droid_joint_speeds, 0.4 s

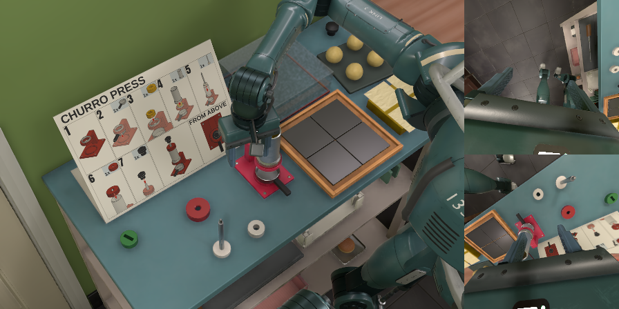R joints 99 54 -95 114 -84 90 133, 413 -219 221, 0 -1 -100, 96 29 0, 62. L joints -40 132 44 119 -64 72 -126, 387 228 263, 0 0 -100, 0 -100 0, 110. Torso joints 425. Base. Camera 497 507 1242, -4 -58 -81, -100 8 0

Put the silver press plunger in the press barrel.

[-0.13, -0.73, -0.02, -0.62, -0.05, -0.11, -1.23, 0.43, 0.00, 0.00, 0.00, 0.00, 0.00, 0.00, 0.00, 0.00, 0.001, 0.000, 0.000, 0.000]
